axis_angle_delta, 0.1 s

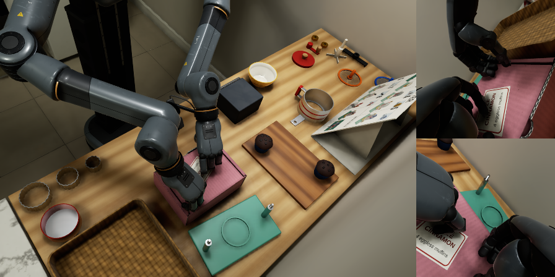R 645 -361 94, -19 2 -98, 97 15 -18, 25, tips 17 26 123, 25 67 124, 6 67 124, -14 68 121. L 629 -252 76, 15 0 -99, -76 64 -12, 14, tips 19 -25 108, 26 -67 108, 6 -44 75, -13 -41 67. Base. Camera 819 -636 819, -26 51 -82, 78 62 13

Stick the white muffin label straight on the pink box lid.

right position: -0.2 0.0 -1.6; rotation: 0.29 0.96 0.00 1.9; gripper: 3.2; thumb: 0.0 0.0 0.0; index: 0.1 0.9 0.1; middle: 0.0 0.6 0.3; ring: 0.0 0.0 0.0
left position: 0.1 -0.4 -0.6; rotation: -0.89 -0.12 0.44 0.4; gripper: 0.0; thumb: 0.6 -0.5 0.0; index: 0.0 0.0 0.0; middle: 0.0 0.0 -0.1; ring: 0.0 0.1 0.0
base: 0.0 0.0 0.0
